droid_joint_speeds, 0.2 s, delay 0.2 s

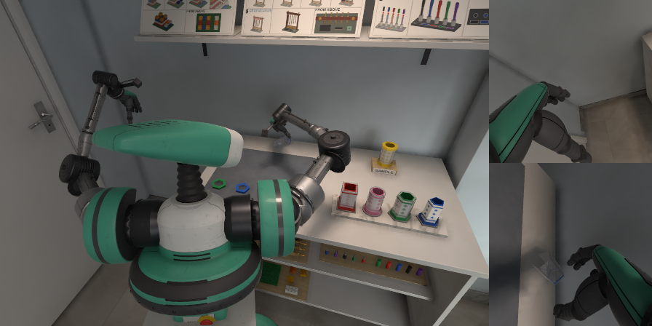R joints 124 46 -108 75 68 -48 1, 759 -318 119, 27 -48 -84, 87 49 1, 71, tips 15 4 125, 24 90 125, 7 90 125, -10 40 66, -22 39 60. L joints 105 43 -42 73 58 -98 15, 669 328 287, 0 0 -100, -100 0 0, 96, tips 15 12 123, 21 -106 124, 4 -106 125, -13 -107 122, -28 -104 102. Torso joints 115. Base. Camera -386 -146 784, 81 2 -59, -1 -100 -5

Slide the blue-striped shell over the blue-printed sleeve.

[-0.20, -0.27, 0.04, -0.40, 0.03, 0.13, -0.08, 0.26, 0.000, 0.000, 0.000, 0.000, 0.000, 0.000, 0.000, 0.000, 0.000, 0.000, 0.000, 0.000, 0.000, 0.000, 0.000, 0.00, 0.01, 0.00, 0.01, 0.00, 0.00, 0.00, 0.00, 0.000, 0.000, 0.000, 0.000, 0.000, 0.000, 0.000, 0.000, 0.000, 0.000, 0.000, 0.000, 0.000, 0.000, 0.000, 0.000, 0.000, 0.000, 0.00]
